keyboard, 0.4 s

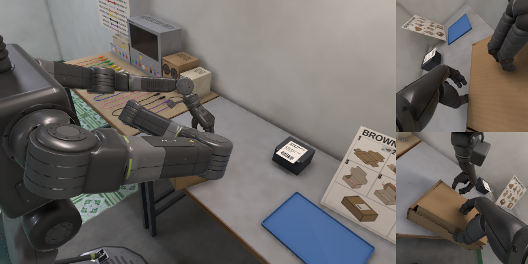R -67 649 736, 9 100 4, 91 -10 41, 55, tips 14 12 125, 24 82 125, 7 83 124, -10 41 62, -21 40 56. L 51 682 837, 0 100 0, -82 0 58, 24, tips 16 -27 125, 24 -66 125, 6 -66 125, -10 -41 67, -21 -39 60. Base. Camera 1555, 3 61 79, 100 -6 0

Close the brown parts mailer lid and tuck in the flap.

R> a2 f14 s1 k4 j8 z4 middle 0 1 1 L> x1 thumb 0 -1 -1
